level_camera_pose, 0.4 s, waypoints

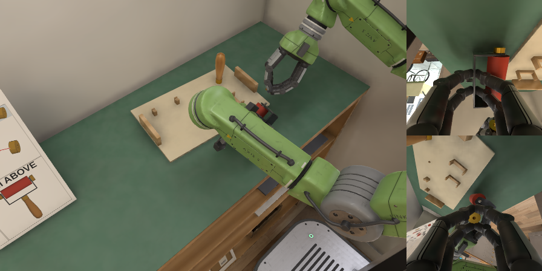R 187 570 589, -46 82 -34, 88 36 -32, 0, tips 19 -3 146, 18 6 146, -18 4 146, -18 -5 145. L 160 652 515, 54 75 39, -58 -1 82, 0, tips 18 5 146, 18 -7 145, -18 -7 146, -18 6 146. Base. Camera 712, 1 80 60, 100 -1 0
R547643397454582466588536468000t500500500i500500500m500500500r500500500 L540663379554575539442499582000t500500500i500500500m500500500r500500500 B500500500

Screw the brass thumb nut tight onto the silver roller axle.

R543647394454582467587536468000t500524485i500465477m500467477r500533478 L537663377566559547442500581000t500476485i500533478m500535476r500465477
